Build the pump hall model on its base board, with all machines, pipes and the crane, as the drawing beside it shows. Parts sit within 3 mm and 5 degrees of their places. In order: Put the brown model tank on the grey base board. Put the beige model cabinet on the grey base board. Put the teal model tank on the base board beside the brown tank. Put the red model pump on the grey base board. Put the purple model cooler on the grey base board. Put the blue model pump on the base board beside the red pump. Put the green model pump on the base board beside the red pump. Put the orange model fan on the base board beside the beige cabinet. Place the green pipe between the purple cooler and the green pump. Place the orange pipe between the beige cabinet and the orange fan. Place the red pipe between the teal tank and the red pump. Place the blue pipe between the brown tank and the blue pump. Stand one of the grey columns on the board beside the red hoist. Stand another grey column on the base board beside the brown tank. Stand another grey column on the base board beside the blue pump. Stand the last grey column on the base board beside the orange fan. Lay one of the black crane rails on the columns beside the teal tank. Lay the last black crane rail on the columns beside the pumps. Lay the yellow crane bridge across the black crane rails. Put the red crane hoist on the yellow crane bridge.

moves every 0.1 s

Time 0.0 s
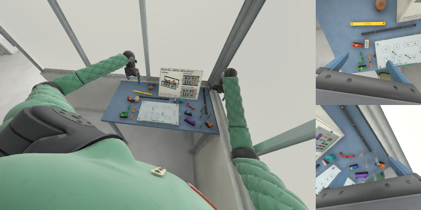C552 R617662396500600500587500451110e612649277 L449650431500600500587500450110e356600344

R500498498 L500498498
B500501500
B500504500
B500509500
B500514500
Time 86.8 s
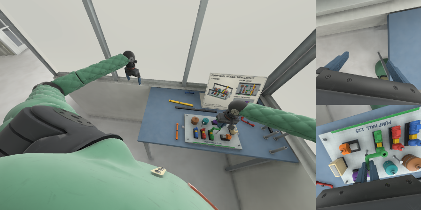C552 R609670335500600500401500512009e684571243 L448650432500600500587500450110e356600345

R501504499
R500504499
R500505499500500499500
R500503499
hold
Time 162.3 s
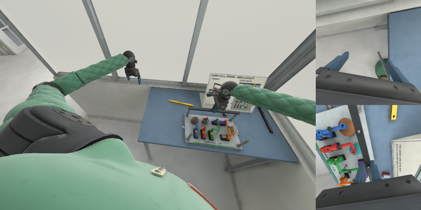C552 R602660361500600500512500599015e675571263 L448651432500600500587500450110e356600345

R500499499500500500511
hold
hold
R501493498
R501483498
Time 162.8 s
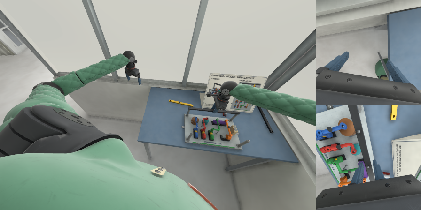C552 R602660361500600499512501599026e675571263 L448651432500600500587500450110e356600344

R510473503500503500500
R526468510500508500500e502485500
R543474516500514500500e503488497
R554487520500519500500e502495497
R557501519500522500504e500504499
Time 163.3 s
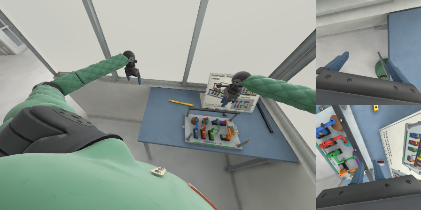C552 R618648368500600499529501596026e678564260 L448650432500600500587500450110e356600345

R560507518500525500500e499506501
R560510515500526500500
R557509513500527500500
R559509511501529499500
R558508509501528499500e497509504
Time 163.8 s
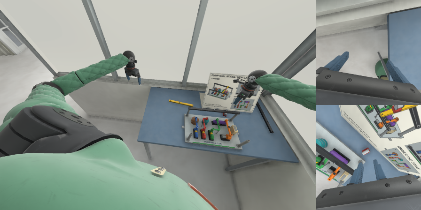C552 R648653377499600499570501571030e678567257 L448650431500600500587500450110e355600344

R560509507500529499500e496506506
R559509506500529500500
R559509504501529499500
R559509501501528499500
R560509499500527499500e493509512
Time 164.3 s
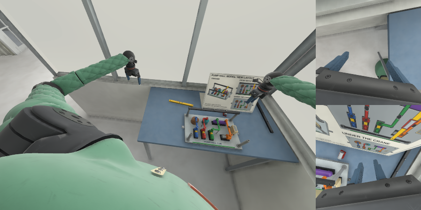C552 R678658380499600500596501527030e678570256 L448650431500600500587500450110e355600344

R560509497500526500500e491510515
R562509495500524499500e490511517
R561512492500521499500e488513517
R559518491501517499500e487518524
R554525491501511499500
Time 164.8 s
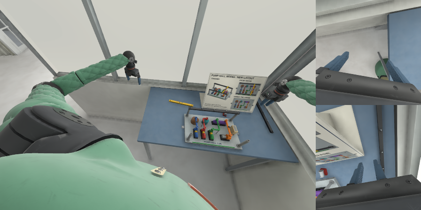C552 R710665378499600499599501487030e675575261 L448650432500600500587500450110e355600344

R541531491500506499500
R523530494
R508526496
R501517498
R499510498
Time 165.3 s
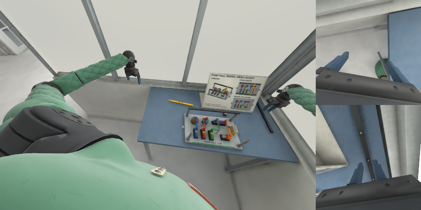C552 R722679376499600499598500481030e670583267 L448650431500600500587500450110e355599344

R499505498
R500503498
hold
hold
hold
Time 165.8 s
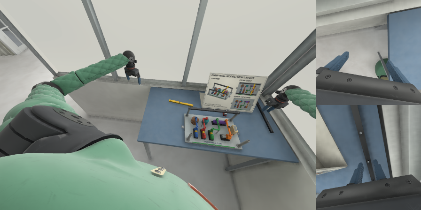C552 R722681376500600499598500482030e669585267 L448650431500600500587500450110e355599344

hold
hold
R499498498
hold
R499498498
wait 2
R500508497
R500517497501499500500
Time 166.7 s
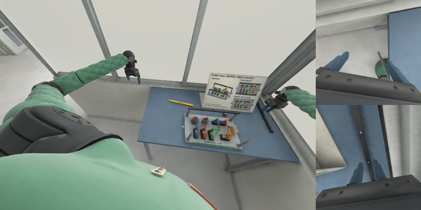C552 R722683376500600499598500482030e669585267 L448650432500600500587500450110e355599344

R499518497
R499512498
R500506499
R500503498500500500477
hold
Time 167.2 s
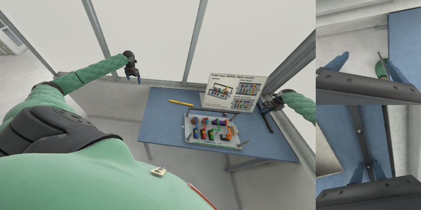C552 R722689376500600500598500483030e667589269 L448650431500600500587500450110e355599344

hold
hold
hold
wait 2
R500492498e491499514
R500483498
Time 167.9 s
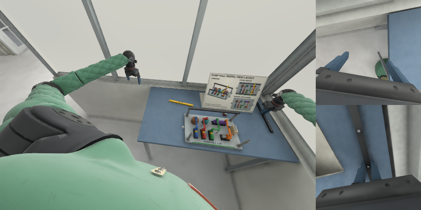C552 R721688376500600500598500482015e667589269 L448650431500600500587500450110e355599344

R500465498
R499451497
R498439493e512472488
R496437486500498500500e515469480
R492442471500495500500e521471466
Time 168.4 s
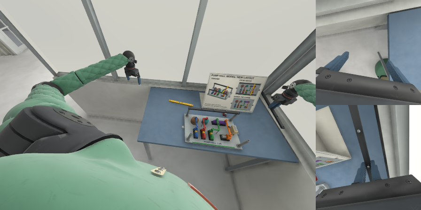C552 R721664373501600500599499483015e677574257 L448650431500600500587500450110e354599344

R486456457500492501500e522478453
R481471446500489501500e521485446
R476483441500486501500e517491442
R472493440500484501500e513496444
R469498441499482501500e509497448
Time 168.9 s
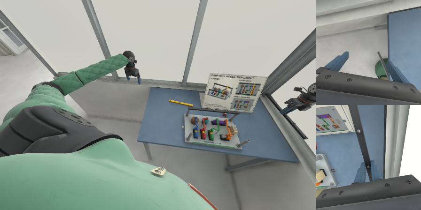C552 R710650348501600501600499504015e688565225 L448650432500600500587500450110e355600345

R466500445499480501500e506497453
R463500449499479501500e504496458
R460500451500478501500e502497461
R456500453500476501500
R453499457500475501500
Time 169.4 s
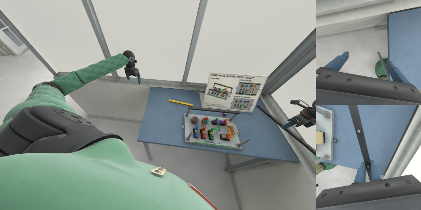C552 R691650322501600501591499542015e691561198 L448650432500600500587500450110e355600345

R449501462499475501500
R447500469499474500500
R444499474499474500500e499500491
R441500478500474501500e500498496
R440499484500476501500
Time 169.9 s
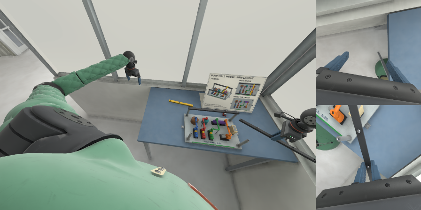C552 R664651307500600501563499578015e690561187 L448650433500600500587500450110e355600346

R437499489500477500500
R435498494500477500500
R436500498499479501500
R436500503500482501500e502506539
R435499508500484500500e501507549
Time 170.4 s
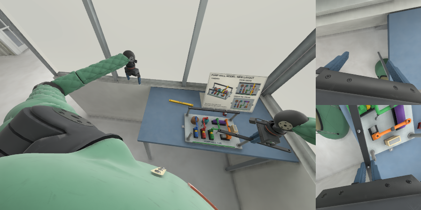C552 R630650304500600500529500596015e691563198 L448650433500600500587500450110e356600346

R437499511500486500500e498509556
R437500513500489501500e496511559
R440501514500492501500e493511561
R454504512
R469507508
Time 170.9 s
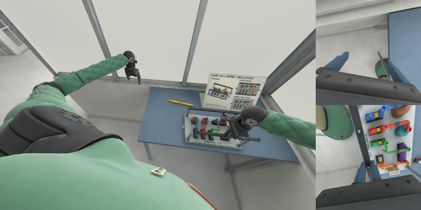C552 R600652311500600500512500599015e689569225 L448651432500600500587500450110e356600345

R485508503
R496508500
R500507498
R501505498
hold
